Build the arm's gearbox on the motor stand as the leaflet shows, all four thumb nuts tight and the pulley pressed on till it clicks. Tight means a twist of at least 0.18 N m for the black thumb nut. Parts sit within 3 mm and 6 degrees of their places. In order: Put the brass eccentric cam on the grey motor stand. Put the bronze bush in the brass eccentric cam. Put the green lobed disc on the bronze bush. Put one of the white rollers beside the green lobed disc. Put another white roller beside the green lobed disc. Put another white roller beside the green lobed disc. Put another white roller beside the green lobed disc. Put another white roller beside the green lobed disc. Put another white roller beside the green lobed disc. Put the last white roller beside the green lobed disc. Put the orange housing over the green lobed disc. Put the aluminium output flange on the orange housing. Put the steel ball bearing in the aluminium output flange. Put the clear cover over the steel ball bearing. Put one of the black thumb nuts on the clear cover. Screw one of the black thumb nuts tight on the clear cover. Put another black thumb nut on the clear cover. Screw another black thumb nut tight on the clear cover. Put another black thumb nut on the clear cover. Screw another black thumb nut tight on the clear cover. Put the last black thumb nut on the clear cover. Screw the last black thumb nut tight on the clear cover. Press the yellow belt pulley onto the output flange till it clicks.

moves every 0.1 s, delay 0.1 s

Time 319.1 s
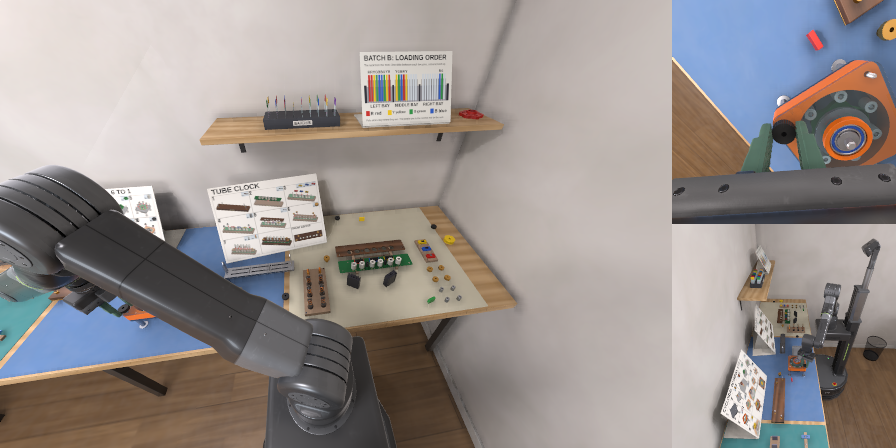C541 R348657326501600499548501588025e418544296 E491541

R501499500500539500500
R501499500500539500500
R501499500500539500500
R501499500500539500500
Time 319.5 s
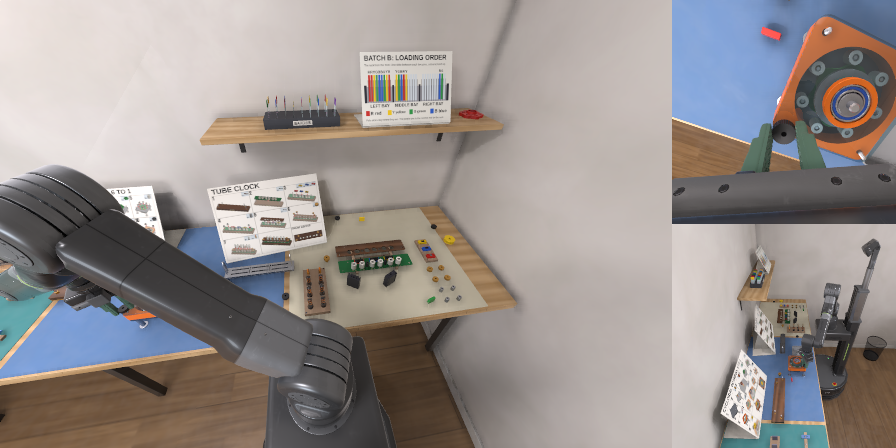C541 R348657326500600499589501546025e418544296 E491541

R501499500500539499500
R501499500500539499500
R501499500501539500500
R501499500501539500500
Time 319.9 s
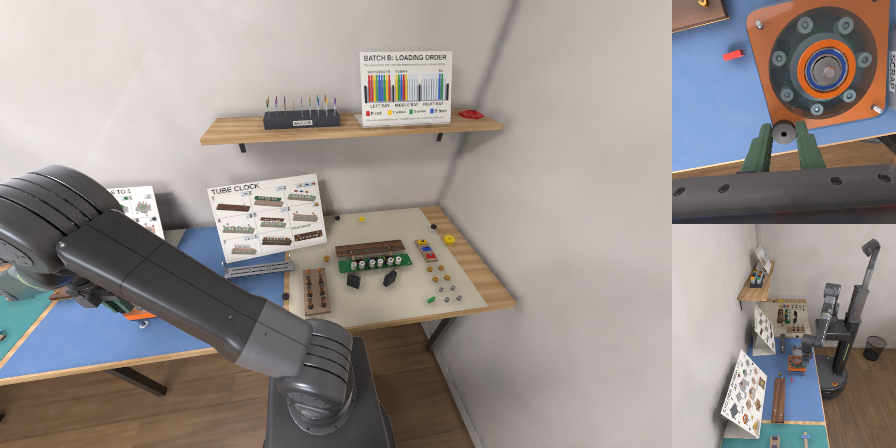C541 R349657326500600499600500495025e418544296 E491541

R501499500500539500500
R501499500500540500500
R501499500500540500500
R501499500500539500500
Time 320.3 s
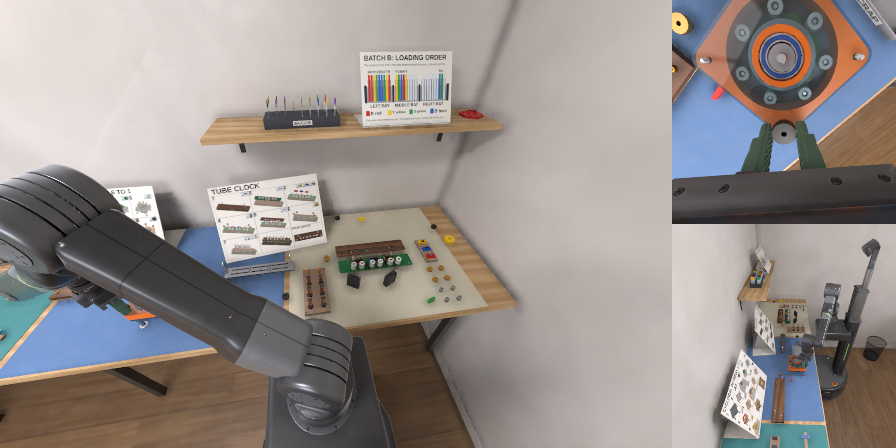C541 R349657326499600500575500434025e418544296 E491541

R501499500500539500500
R501499500500535500500
R501499500500521500500
hold
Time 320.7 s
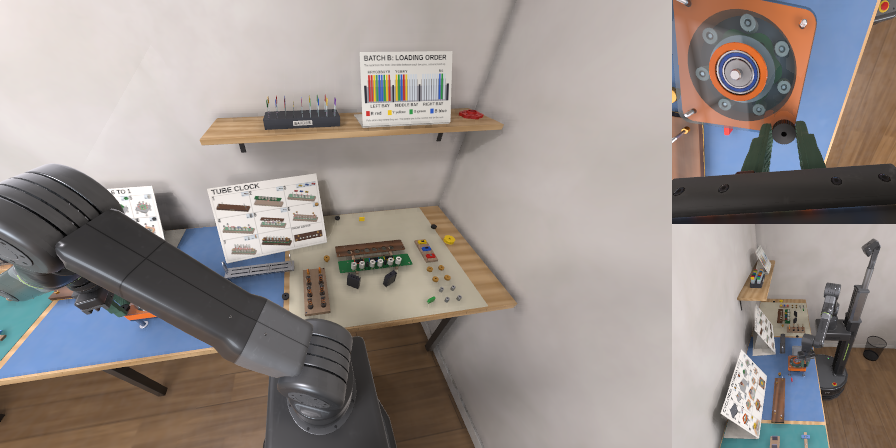C541 R349657326499600500531500405025e418544296 E491541

hold
R501499500500500500514
hold
hold
hold
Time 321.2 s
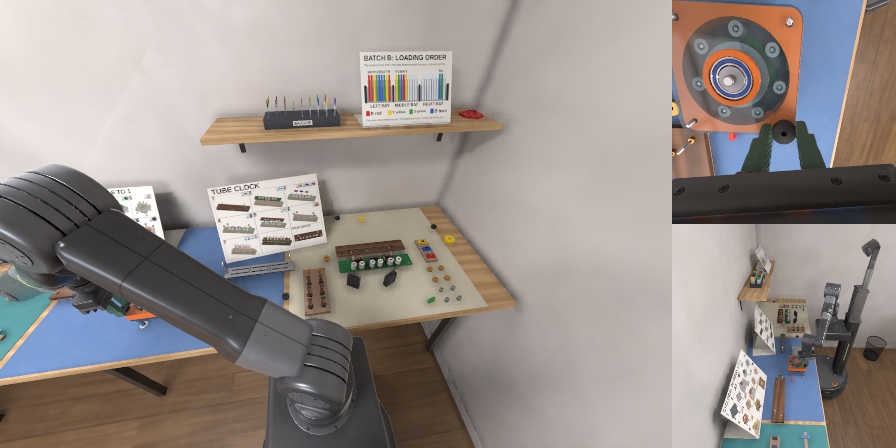C541 R349657326499600500528500404028e418544296 E491541

hold
hold
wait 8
R501499500500497500500
R501499500500486500500
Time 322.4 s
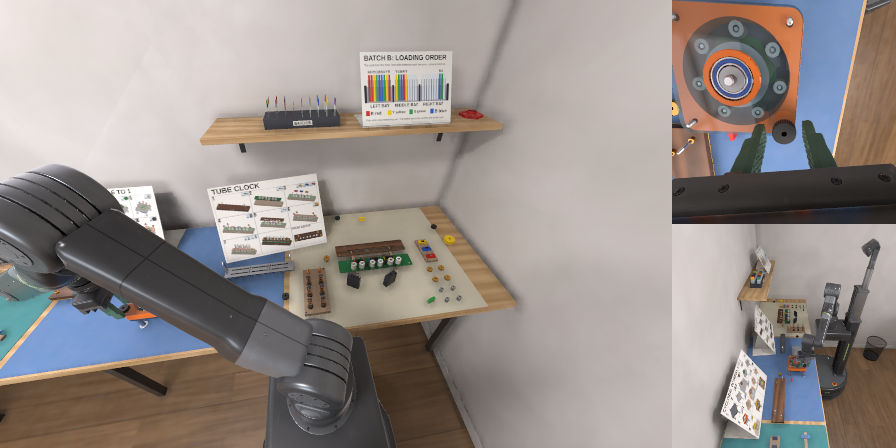C541 R349657326500600500530500405039e418544296 E491541

R501500499500475500500
R501500499500470500500
R501499500500469500500
R501499500500470501500
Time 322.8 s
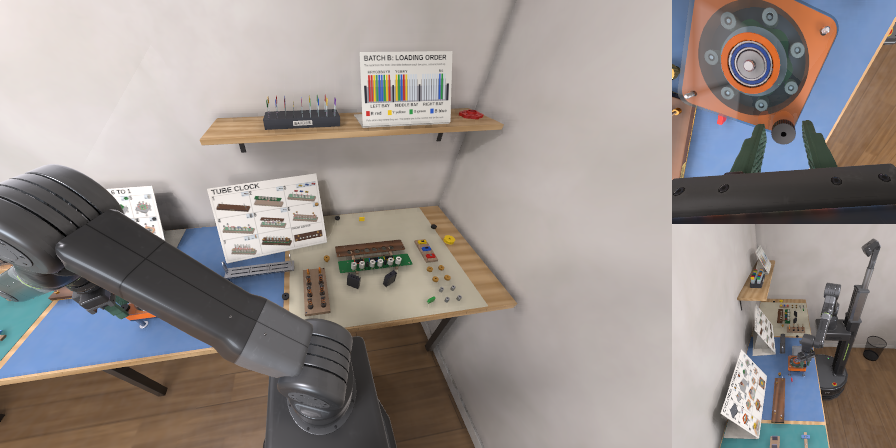C541 R349657326500600500566500425039e418544296 E491541

R501499500500470501500
R501499500500470500500
R501499500500470500500
R501500500500470500500
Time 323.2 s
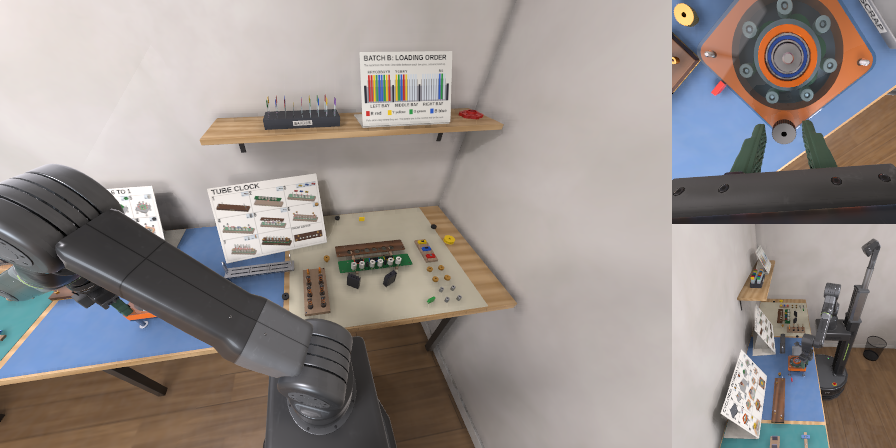C541 R348657326499600499593500463039e418544296 E491541

R501499500500470500500
R501499500500470500500
R501499500500469500500
R501499500500469500500
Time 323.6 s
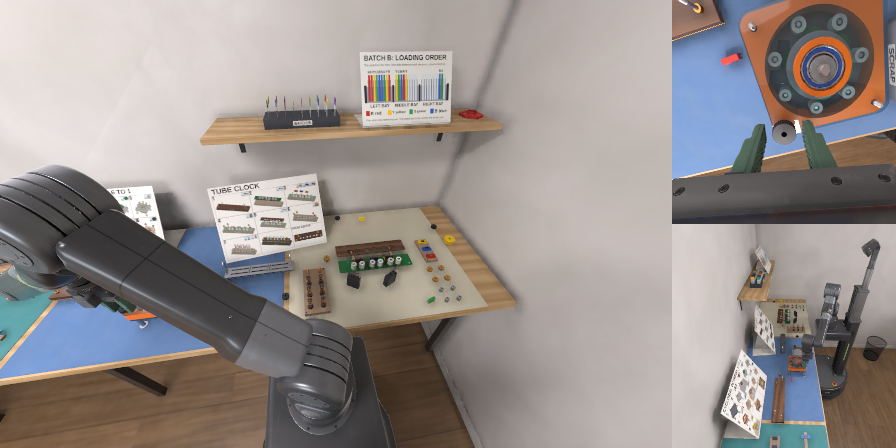C541 R348657326500600499600500502039e418544296 E491541

R501499500500470500500
R501499499500470500500
R501499499500470500500
R501499500500470500500
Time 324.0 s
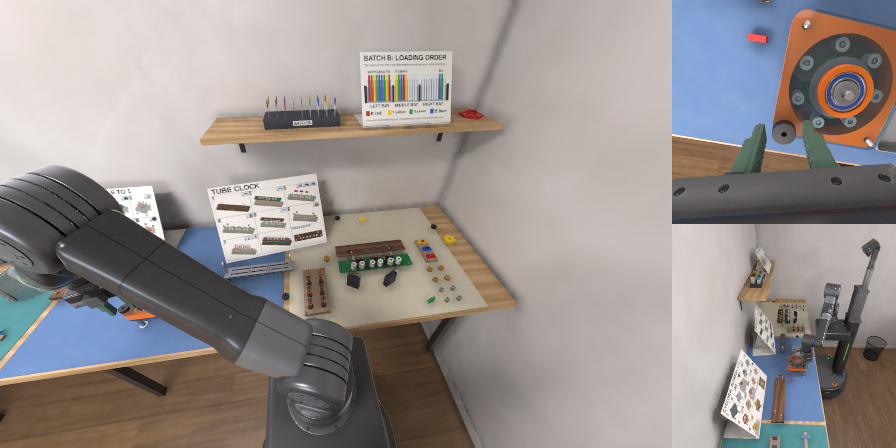C541 R348657326500600499585500552039e418544296 E491541

R502500500500470500500
R502500500500470500500
R501499499500470500500
R501499499500470500500
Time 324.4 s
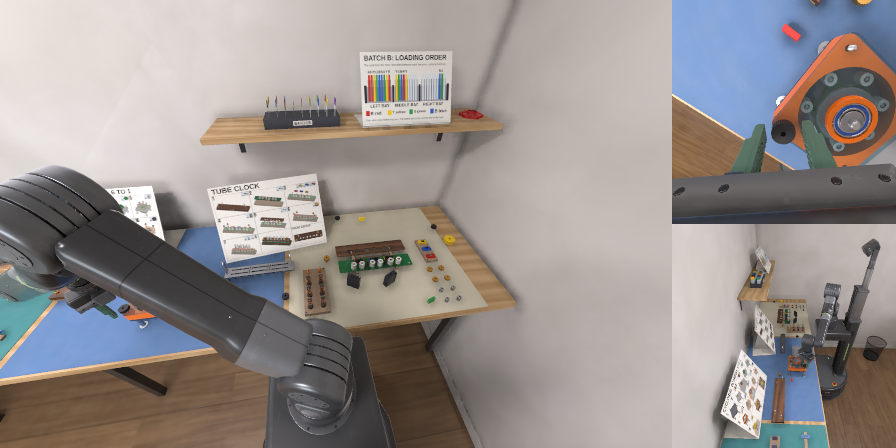C541 R348657326501600499553500585039e417544296 E491541

R501499500500469500500
R501499500500469500500
R501499500500470500500
R501499500500470500500
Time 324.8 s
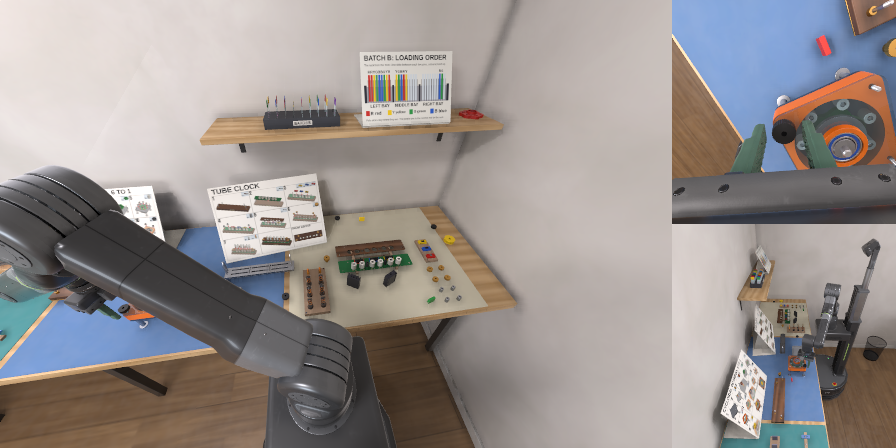C541 R348657326501600500509500600039e417544295 E491541

R501499500500470500500
R500499500500473500500
R500500500500484500500
R501500500
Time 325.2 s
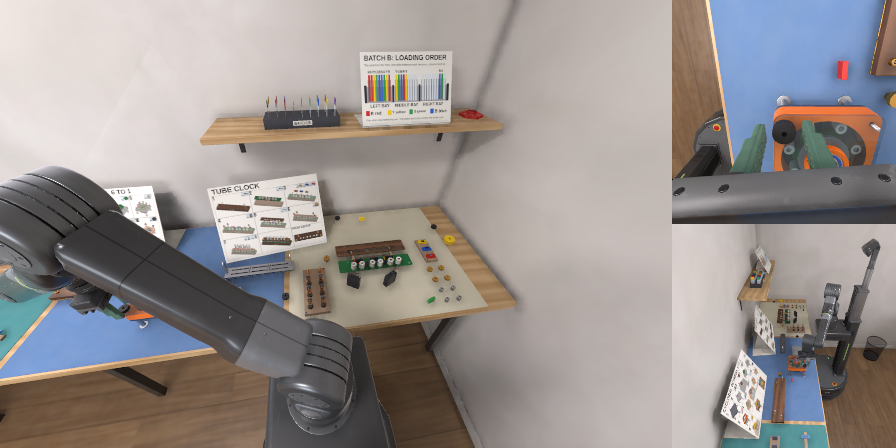C541 R348657326501600500472500596039e417544295 E491541

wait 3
R501499500
hold
hold
R501499500500500500493
hold
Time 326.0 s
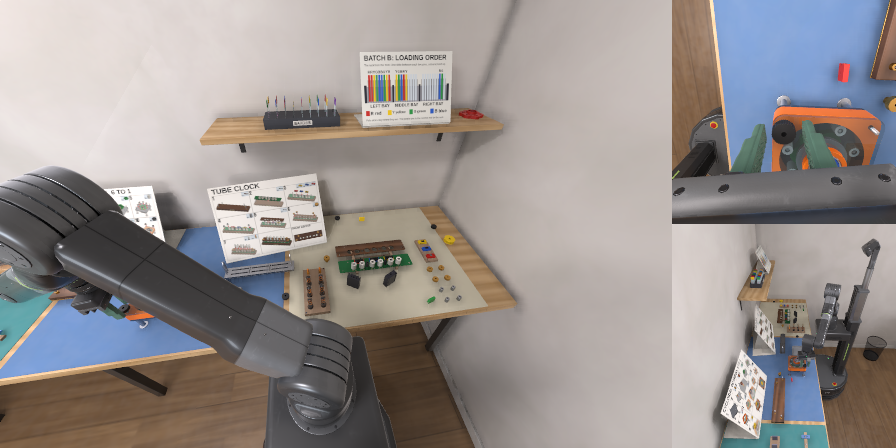C541 R348657326501600500472500596039e417544295 E491541

hold
R501499500500500500493
hold
R501499500500500500493
